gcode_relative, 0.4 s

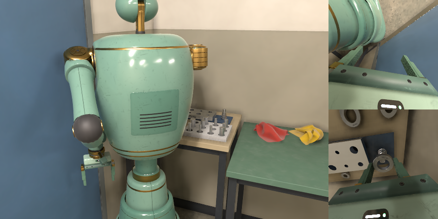R 620 -254 949, 9 -6 -99, 56 83 0, 55. L 33 205 775, 0 0 -100, 0 100 0, 110. Base. Camera -1053 256 1448, 90 -29 -31, -31 -95 0

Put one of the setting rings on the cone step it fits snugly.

T1 G91 G1 X-1.2 Y-0.7 Z-10.5 A0.0 B0.0 C0.0 S45.0
